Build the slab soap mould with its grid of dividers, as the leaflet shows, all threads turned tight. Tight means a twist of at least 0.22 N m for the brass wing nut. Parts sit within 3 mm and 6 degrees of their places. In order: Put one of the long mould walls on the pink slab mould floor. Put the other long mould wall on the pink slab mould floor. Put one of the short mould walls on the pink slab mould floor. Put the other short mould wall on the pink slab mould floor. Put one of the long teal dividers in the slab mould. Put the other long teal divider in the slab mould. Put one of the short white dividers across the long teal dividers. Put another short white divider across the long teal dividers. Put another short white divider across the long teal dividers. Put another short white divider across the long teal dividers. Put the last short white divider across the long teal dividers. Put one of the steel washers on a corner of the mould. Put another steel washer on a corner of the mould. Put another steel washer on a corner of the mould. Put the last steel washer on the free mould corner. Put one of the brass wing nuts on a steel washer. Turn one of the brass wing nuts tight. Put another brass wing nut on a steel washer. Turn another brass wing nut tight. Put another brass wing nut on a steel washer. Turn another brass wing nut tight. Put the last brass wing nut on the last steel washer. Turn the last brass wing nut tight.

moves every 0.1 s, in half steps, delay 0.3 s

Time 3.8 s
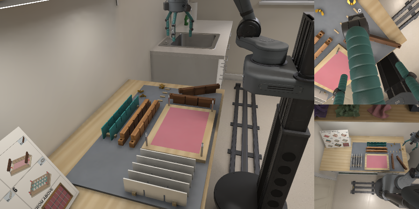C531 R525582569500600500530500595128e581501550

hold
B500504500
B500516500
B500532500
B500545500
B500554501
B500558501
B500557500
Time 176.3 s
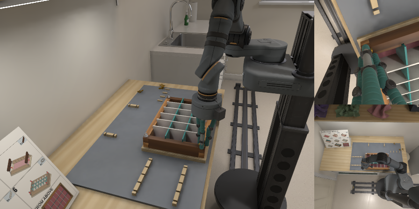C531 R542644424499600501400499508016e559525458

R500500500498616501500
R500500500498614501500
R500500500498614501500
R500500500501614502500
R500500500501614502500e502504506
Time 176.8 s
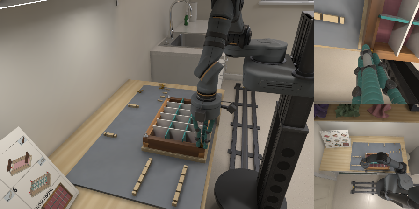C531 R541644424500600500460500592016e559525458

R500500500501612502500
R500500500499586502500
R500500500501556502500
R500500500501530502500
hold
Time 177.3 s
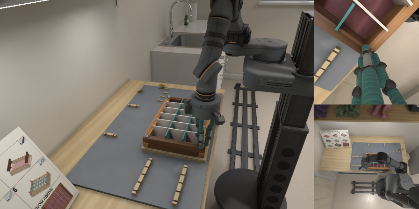C531 R541644424501600500553500585016e558526459

hold
hold
R500500500501518502500
R500500500501532502500
R500500500501526502500
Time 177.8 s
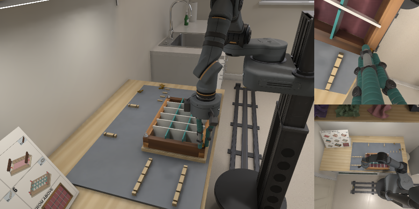C531 R541644424501600500563500578016e559525459

hold
hold
R500500500501506502512
hold
hold
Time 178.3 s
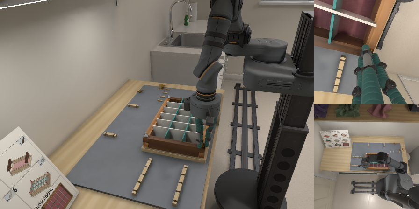C531 R541644424501600500572500569016e559525459

hold
R500494500500500500500
R500470500
R497446505
R491448534500506500500
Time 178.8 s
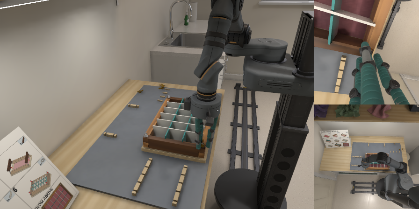C531 R541644424500600500574500568029e559525459

R484468569500514500530
R477490596500520500500
R474502607502524499500
R474506612502528499500
R474506612500530500500
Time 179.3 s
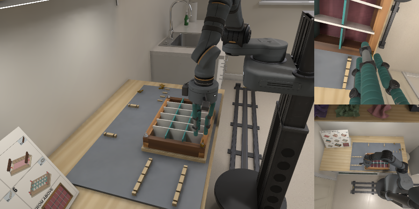C531 R538634437499600500579501561033e559516471

R474506612500532500500
R474504612502536499500
R473504610502538499500
R475506609502538499500
R474506612502540499500
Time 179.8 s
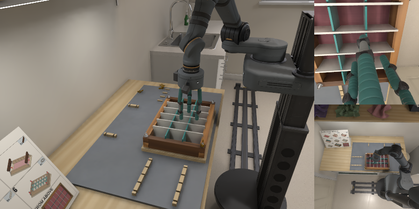C531 R531635464500600499592501538059e555513487

R474506612500542500500
R474506612500542500500
R474506612502542499500
R473506610502542499500
R473506610502542501500
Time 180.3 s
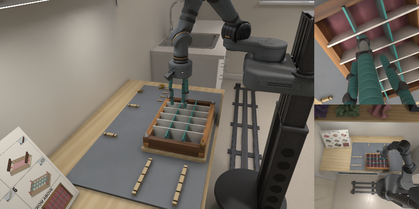C531 R523637497500600499600500497059e550512511

R474506612501542502500
R474504612500542500500
R474504612502542499500
R473506610502540501500
R473506610502538501500
